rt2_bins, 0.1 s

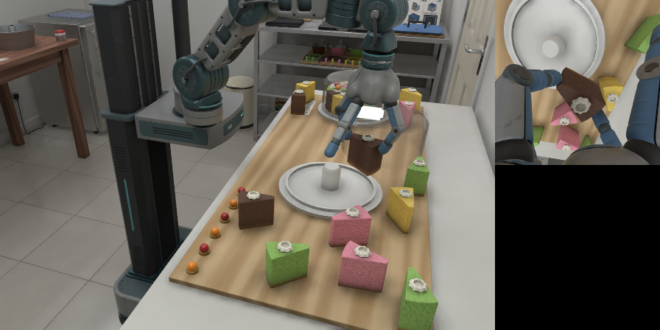R 592 -282 179, 0 0 -100, 87 -50 0, 69, tips 0 -43 157, 119 0 142, 0 45 157, -119 0 142. Base. Camera 619 -1132 574, -28 82 -49, 95 33 0

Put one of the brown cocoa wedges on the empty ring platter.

0 127 129 120 128 128 128 169 128 128 128 128 128 128 128 128 128 128 128 128 128 128 128
